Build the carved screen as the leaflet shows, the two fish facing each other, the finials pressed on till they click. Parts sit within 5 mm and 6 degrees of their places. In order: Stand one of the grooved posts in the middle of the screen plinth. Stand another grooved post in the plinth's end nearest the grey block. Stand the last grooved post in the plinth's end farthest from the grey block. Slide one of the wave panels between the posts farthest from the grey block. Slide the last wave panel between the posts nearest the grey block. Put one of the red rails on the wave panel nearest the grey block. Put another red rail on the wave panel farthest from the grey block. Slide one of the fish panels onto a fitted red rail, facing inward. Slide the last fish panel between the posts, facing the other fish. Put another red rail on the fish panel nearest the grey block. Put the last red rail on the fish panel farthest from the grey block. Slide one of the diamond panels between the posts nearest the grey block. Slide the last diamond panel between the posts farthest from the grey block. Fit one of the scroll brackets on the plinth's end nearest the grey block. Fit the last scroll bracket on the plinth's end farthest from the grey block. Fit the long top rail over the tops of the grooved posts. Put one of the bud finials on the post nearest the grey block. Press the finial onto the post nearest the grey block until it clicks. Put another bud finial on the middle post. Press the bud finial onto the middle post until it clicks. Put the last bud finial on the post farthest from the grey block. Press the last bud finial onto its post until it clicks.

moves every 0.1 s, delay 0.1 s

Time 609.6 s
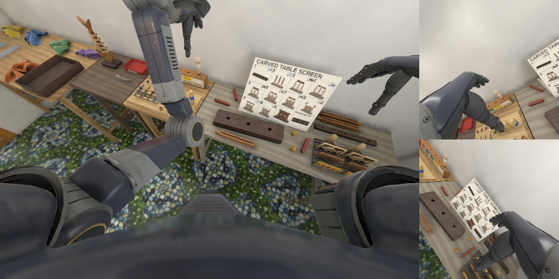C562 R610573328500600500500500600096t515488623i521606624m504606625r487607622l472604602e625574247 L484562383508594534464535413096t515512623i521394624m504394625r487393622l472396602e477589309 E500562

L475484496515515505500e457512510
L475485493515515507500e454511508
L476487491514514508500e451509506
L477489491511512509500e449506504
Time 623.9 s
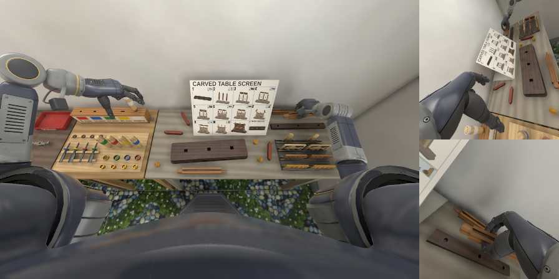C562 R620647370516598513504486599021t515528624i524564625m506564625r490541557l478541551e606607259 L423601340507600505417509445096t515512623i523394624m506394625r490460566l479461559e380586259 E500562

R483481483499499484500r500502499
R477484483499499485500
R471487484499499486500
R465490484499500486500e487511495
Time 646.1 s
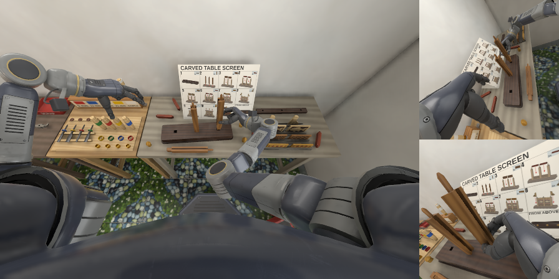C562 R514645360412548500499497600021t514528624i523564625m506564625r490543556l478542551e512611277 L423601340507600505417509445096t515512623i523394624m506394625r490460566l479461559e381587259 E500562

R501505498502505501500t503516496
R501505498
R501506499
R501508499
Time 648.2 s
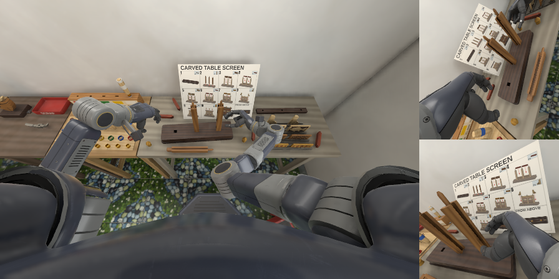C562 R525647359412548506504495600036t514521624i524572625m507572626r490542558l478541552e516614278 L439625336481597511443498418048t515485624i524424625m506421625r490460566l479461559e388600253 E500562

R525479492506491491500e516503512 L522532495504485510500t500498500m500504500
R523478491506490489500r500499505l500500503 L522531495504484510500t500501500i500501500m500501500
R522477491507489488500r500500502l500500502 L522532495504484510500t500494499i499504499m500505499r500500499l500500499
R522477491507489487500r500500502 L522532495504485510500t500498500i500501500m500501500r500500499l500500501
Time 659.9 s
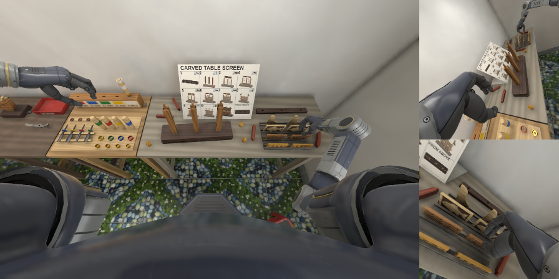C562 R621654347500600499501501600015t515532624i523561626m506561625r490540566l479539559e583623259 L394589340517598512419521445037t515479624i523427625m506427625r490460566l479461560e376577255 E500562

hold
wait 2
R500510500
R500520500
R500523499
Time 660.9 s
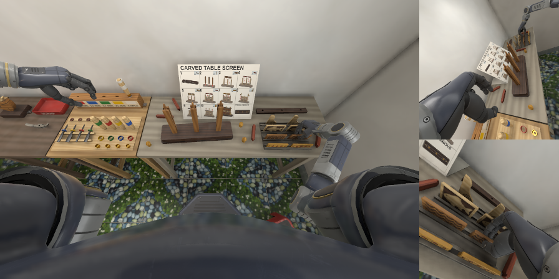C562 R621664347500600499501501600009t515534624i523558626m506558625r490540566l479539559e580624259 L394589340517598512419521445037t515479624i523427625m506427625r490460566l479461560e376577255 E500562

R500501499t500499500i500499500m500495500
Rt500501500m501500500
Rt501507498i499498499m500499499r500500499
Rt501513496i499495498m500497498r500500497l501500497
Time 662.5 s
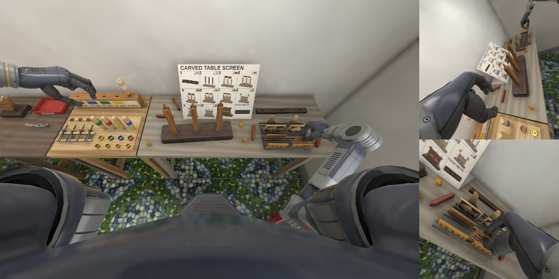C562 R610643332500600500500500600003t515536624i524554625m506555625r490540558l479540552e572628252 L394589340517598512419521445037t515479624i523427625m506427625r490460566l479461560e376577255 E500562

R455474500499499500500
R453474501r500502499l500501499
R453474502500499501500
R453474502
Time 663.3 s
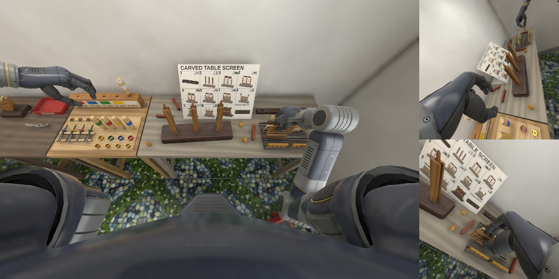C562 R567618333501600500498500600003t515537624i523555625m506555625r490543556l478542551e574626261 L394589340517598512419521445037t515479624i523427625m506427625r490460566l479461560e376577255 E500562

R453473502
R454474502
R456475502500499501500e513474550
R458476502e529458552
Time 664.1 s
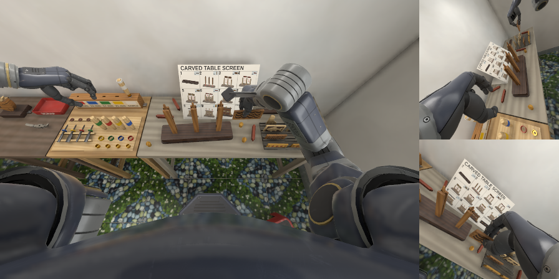C562 R527596335501600500497500600003t515537624i523555625m506555625r490543556l478542551e587590305 L394589340517598512419521445037t515479624i523427625m506427625r490460566l479461560e376577255 E500562

R452475503e476443539
R453479503500499501500e473446530
R455485506e474449522
R457490509e473451515
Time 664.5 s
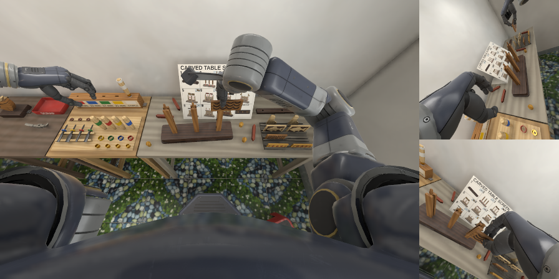C562 R506587337501600500495500600003t515537624i523555625m506555625r490543556l478542551e576566319 L394589340517598512419521445037t515479624i523427625m506427625r490460566l479461560e377577255 E500562

R458497512500499501500e474457511
R458503514e470473508
R458511517e466493506
R459516521e465503504
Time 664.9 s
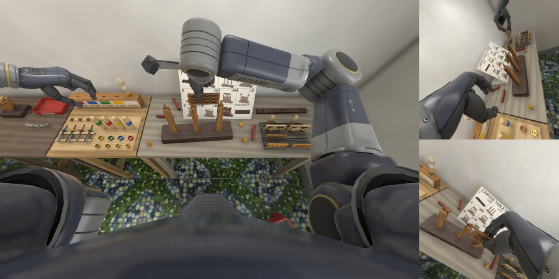C562 R489586342501600500495500600003t515537624i523555625m506555625r490543556l478542551e566554323 L394589340517598512419521445037t515479624i523427625m506427625r490460566l479461560e376577255 E500562

R460522522e465507503
R460524523
R467522520501499500500
R476517515e476516497
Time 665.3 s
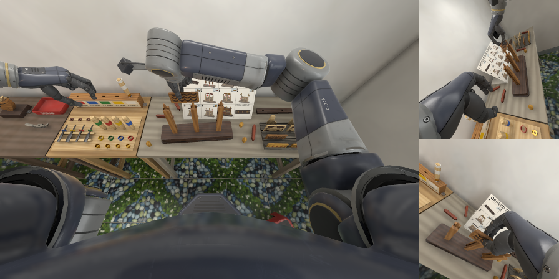C562 R468595353500600500495500600003t515537624i523555625m506555625r490543556l478542551e547556324 L394589339517598512419521445037t515479624i523427625m506427625r490460566l479461560e377577255 E500562

R487510508e485511498
R497505502
hold
hold
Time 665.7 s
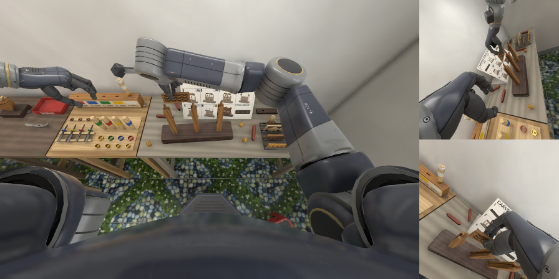C562 R463599356501600500494500600003t515537624i523555625m506555625r490543556l478542551e543559323 L395588339517598512419521445037t515479624i523427625m506427625r490460566l479461560e377577255 E500562

R502502500500499501500
R502505501
R502508501
R502509500
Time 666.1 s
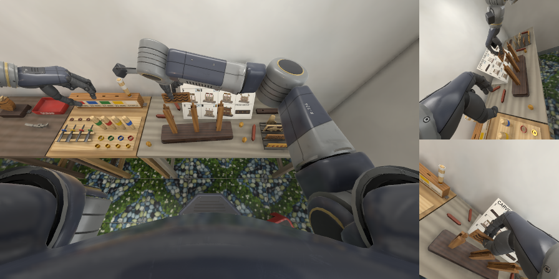C562 R463600357500600500493500600003t515537624i523555625m506555625r490543556l478542551e544560323 L394588339517598512419521445037t515479624i523427625m506427625r490460566l479461560e377577255 E500562

R502513499499500500500
R501516499
R501516499
R501514498
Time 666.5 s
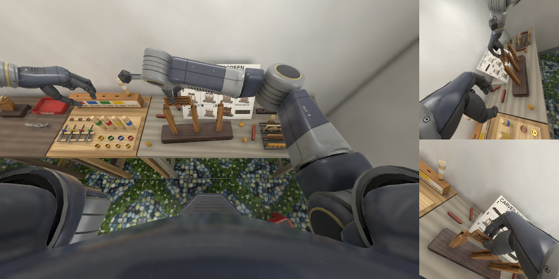C562 R464606357500600499493501600003t515537624i523555625m506555625r490543556l478542551e544563323 L394588339517598512419521445037t515479624i523427625m506427625r490460566l479461560e377577255 E500562

R501510499
R501506499
hold
hold
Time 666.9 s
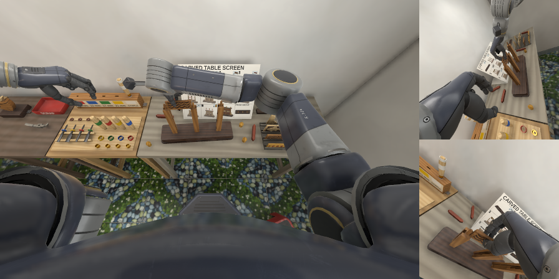C562 R463611357500600499493501600003t515537624i523555625m506555625r490543556l478542551e545566323 L394588339517598512419521445037t515479624i523427625m506427625r490460566l479461560e377577255 E500562

hold
R501516499e499505499
R501533499e499512498
R502540499
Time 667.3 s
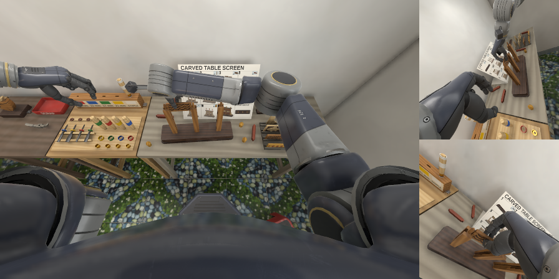C562 R463618357500600499493501600003t515537624i523555625m506555625r490543556l478542551e545568322 L394589340517598512419521445037t515479624i523427625m506427625r490460566l479461560e377577255 E500562

R502540499
R501540499
R501539498
R501539498e496516494
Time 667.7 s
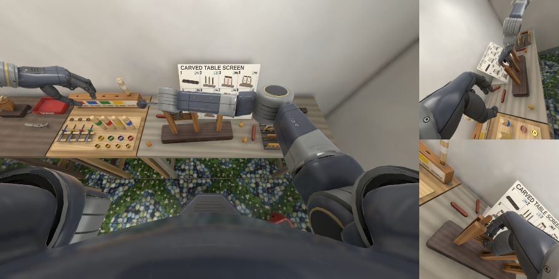C562 R463636357500600499493501600003t515537624i523555625m506555625r490543556l478542551e544578320 L394588339517598512419521445037t515479624i523427625m506427625r490460566l479461560e377577255 E500562

R501539499e495514494
R501537499e494516493
R501533499e494515493
R501525499e494510495
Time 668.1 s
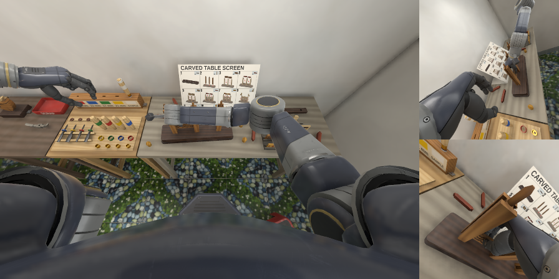C562 R463651357500600499493501600003t515537624i523555625m506555625r490543556l478542551e543583318 L394589339517598512419521445037t515479624i523427625m506427625r490460566l479461560e377577255 E500562

R501516499
R501510499
R501506499
hold
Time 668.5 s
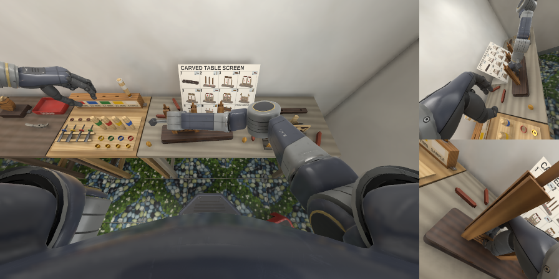C562 R463658357500600499493501600003t515537624i523555625m506555625r490543556l478542551e541587316 L395589339517598512419521445037t515479624i523427625m506427625r490460566l479461560e377577255 E500562

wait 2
Rt501507498i499497499m500497499
Rt501500500i500500501m500499500
Rt500499500i500501500m500502500
Rt500497500i500503500m500503500
Rt500497499i500504499m500504499
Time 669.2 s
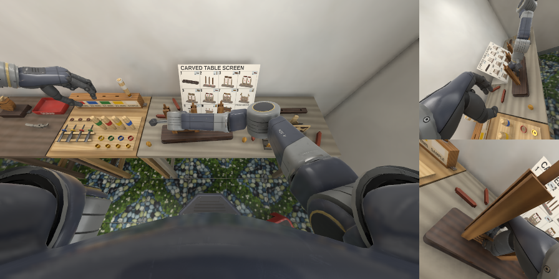C562 R463658357500600499493501600007t515535625i523556626m506556625r490543556l478542551e541587316 L394589340517598512419521445037t515479624i523427625m506427625r490460566l479461560e377577255 E500562

Rt500494500i500508500m500507500r500499502l500499501
Rt500496500m500506500r500497503l501497503
Rr500498506l500499504
Rr500499504l500499503
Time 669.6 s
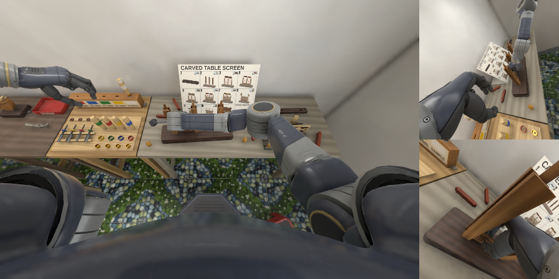C562 R463659357500600499493501600019t515530624i523564626m506563625r490541559l478540553e541587316 L394589339517598512419521445037t515479624i523427625m506427625r490460566l479461560e377577255 E500562

Rl501499505
Rr500500502
R501498499r500500502l501500504
R501490499r500500502l500500502
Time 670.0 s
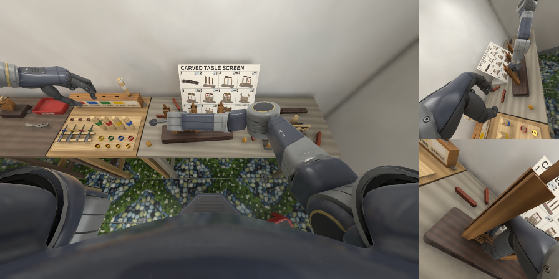C562 R464659357500600499493501600020t515529624i523564626m506564625r490540562l479539558e541587316 L394589339517598512419521445037t515479624i523427625m506427625r490460566l479461560e377577255 E500562

R501476498r500500502
R502468493r500500502
R503468485e508488506
R503473475e507490505
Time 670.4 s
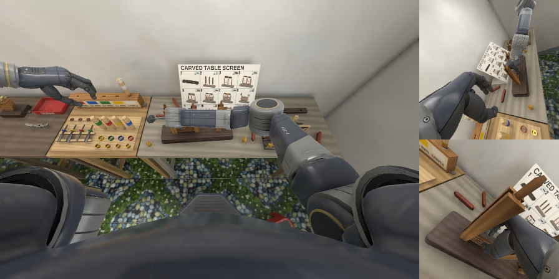C562 R464648355499600499493501600020t515529624i523564626m506564625r490540565l478539560e544583318 L395589339517598512419521445037t515479624i523427625m506427625r490460566l479461560e377577255 E500562

R503477466500499500500e505493503
R504479463e504496502
R505480464500500500500e503496502
R515486473t500503500i500498500m500499500e511498502
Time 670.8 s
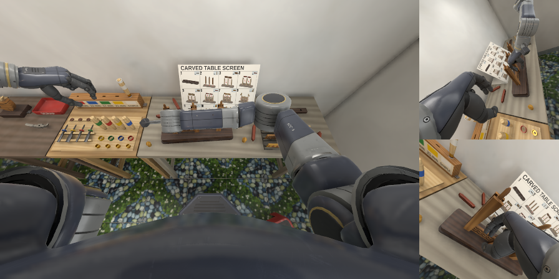C562 R465638341499600500492500600020t515529624i523564626m506564625r490540566l479539560e547580319 L394589339517598512419521445037t515479624i523427625m506427625r490460566l479461560e377577255 E500562

R531494487t501507498i500495499m500497499r500500499l500500499e526501501
R543501497500501500500t500503499i500498499m500499499r500500501l501500500e541503499
R549505501t500506499i500496499m500497499r500500499l501500499e546504495
R552507503499501500500t500499500i500499500m500500501r500500501l501500500e550504491
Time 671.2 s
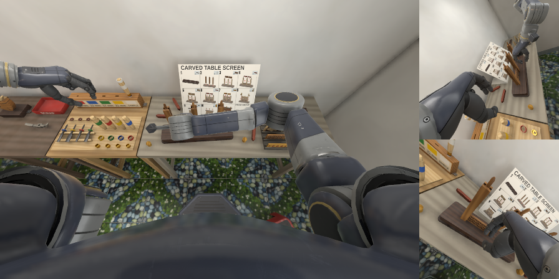C562 R479636336499600500493500600012t515534623i523561625m506562624r490540566l479539559e563581319 L395589340517598512419521445037t515479624i523427625m506427625r490460566l479461560e377577255 E500562

R554508504t500504499i500497500m500498500r500500498l500500499e552502487
R555508504500501499500t500496501i500502501m500501501r500500501l500500501e553498484
R555508505e552495480
R555508505500502500500e550493476
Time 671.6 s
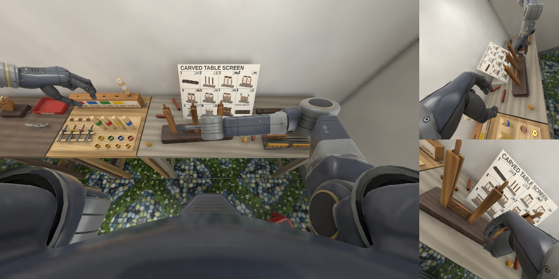C562 R499640338499600500494500600009t515536623i523559625m506561625r490540565l479539559e580581314 L394589340517598512419521445037t515479624i523427625m506427625r490460566l479461560e376577255 E500562

R556508505e549492471
R556508505500501500500e545490468
R556508505500501500500e542488465
R556508505500501500500e538486463
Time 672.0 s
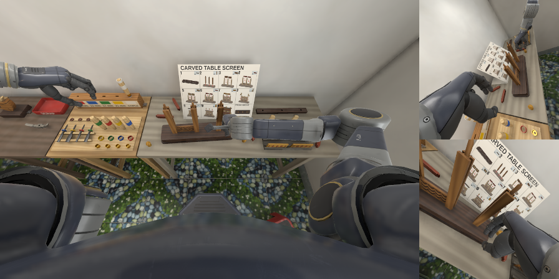C562 R523643341499600500496500600014t515532624i523561626m506562625r490540566l479539560e602578301 L394589340517598512419521445037t515479624i523427625m506427625r490460566l479461560e376577255 E500562

R555508505500501500500e534484463
R555508505500501500500e528482465
R556508505e523482466
R556508506501502500500e519482468
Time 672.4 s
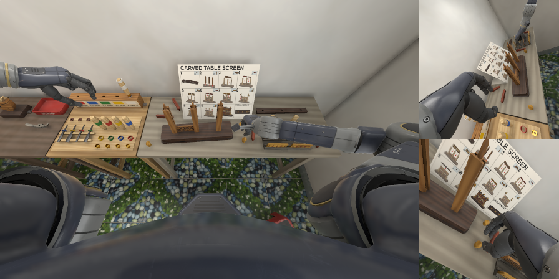C562 R547647343499600500498500600014t515532624i523561626m506562625r490540566l479539560e617571285 L394589340517598512419521445037t515479624i523427625m506427625r490460566l479461560e376577255 E500562

R555508505
R555508505
R555508505500501499500
R549506505e505480490
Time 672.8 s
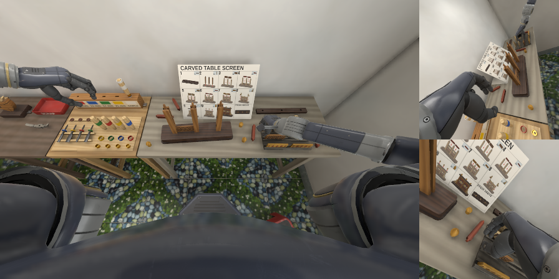C562 R574652346499600500499500600015t515532624i523561626m506562625r490540566l479539560e625562270 L394589340517598512419521445037t515479624i523427625m506427625r490460566l479461560e376577255 E500562

R538505503500501500500e502482497
R524503502
hold
R501500499
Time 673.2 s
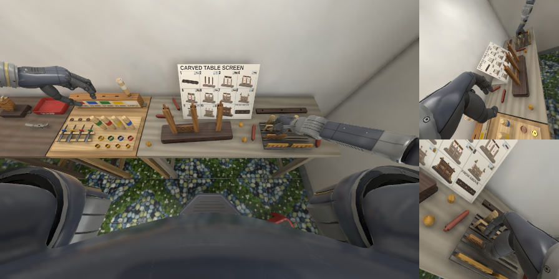C562 R588653347499600500501500600015t515532624i523561626m506562625r490540566l479539560e625556269 L394588340517598512419521445037t515479624i523427625m506427625r490460566l479461560e376577255 E500562

hold
hold
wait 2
R499500499
hold
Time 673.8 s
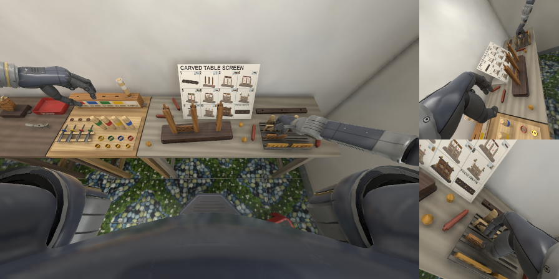C562 R588653347499600500501500600015t515532624i523561626m506562625r490540566l479539560e625556268 L394588340517598512419521445037t515479624i523427625m506427625r490460566l479461560e376577255 E500562

hold
hold
Re501508495
Re502518488
R500500499e502528481
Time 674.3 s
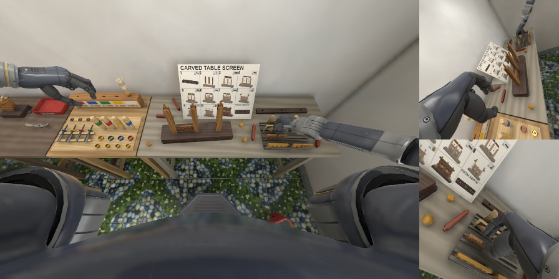C562 R588654347500600500501500600015t515532624i523561626m506562625r490540566l479539560e625558267 L394589340517598512419521445037t515479624i523427625m506427625r490460566l479461560e376577255 E500562

Re500533479
Re497535479
Re494537479
Re491538480
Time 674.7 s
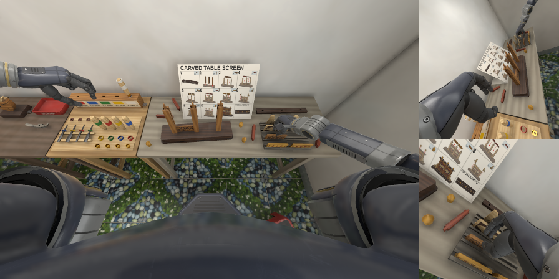C562 R588654347499600500501500600015t515532624i523561626m506562625r490540566l479539560e625575256 L394588340517598512419521445037t515479624i523427625m506427625r490460566l479461560e376577255 E500562

Re487540481
R500499500e483541483
Re483535487
hold
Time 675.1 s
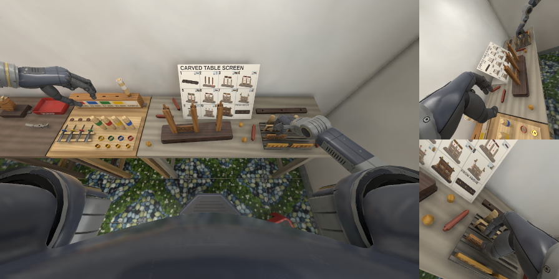C562 R588654348499600500501500600015t515532624i523561626m506562625r490540566l479539560e620589250 L394589340517598512419521445037t515479624i523427625m506427625r490460566l479461560e376577255 E500562

hold
hold
R501510498
R501520498
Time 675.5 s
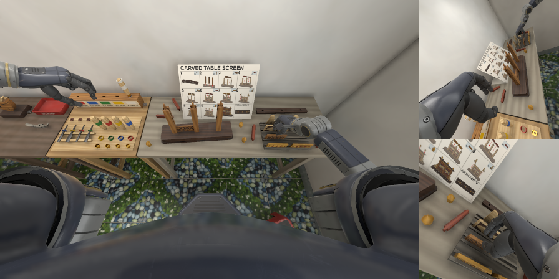C562 R588654348499600500501500600015t515532624i523561626m506562625r490540566l479539560e618593249 L394589340517598512419521445037t515479624i523427625m506427625r490460566l479461560e376577255 E500562

R501522498501501499500
R501519499t500504500i500495500m500496500
R500514499i500494500m500495500
R500510499t500504501i500493500m500495500
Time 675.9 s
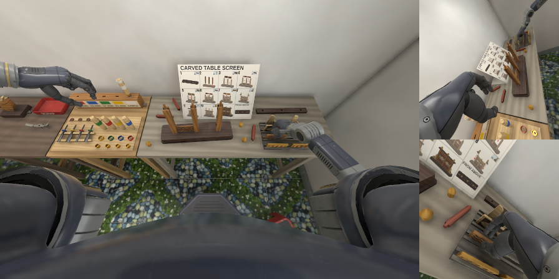C562 R588663347500600500502500600010t515534624i524559626m506560625r490540566l479539560e614598248 L394589340517598512419521445037t515479624i523427625m506427625r490460566l479461560e376577255 E500562

Rt500504501i500493500m500495500
Rt500499500i500499499m500495500
Rt500502499i500498499m500499500
Rt500510497i499494498m500498499r500500499l500500499
